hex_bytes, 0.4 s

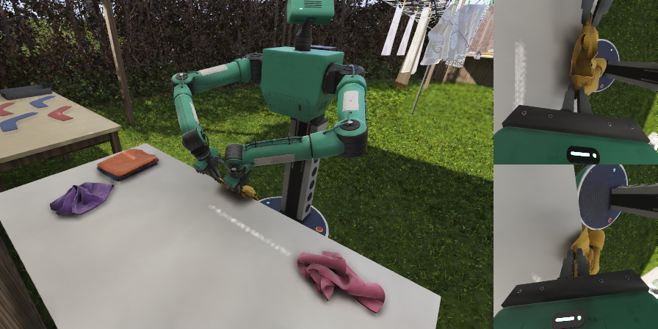R -112 597 938, 40 91 14, 59 -37 72, 7. L -15 594 851, 7 91 42, 60 -37 71, 7. Base. Camera 1461, 1 49 87, 100 -3 0

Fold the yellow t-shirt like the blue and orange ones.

7DE51D79760E7F9882F0A8135237A3604805783F0A800800800
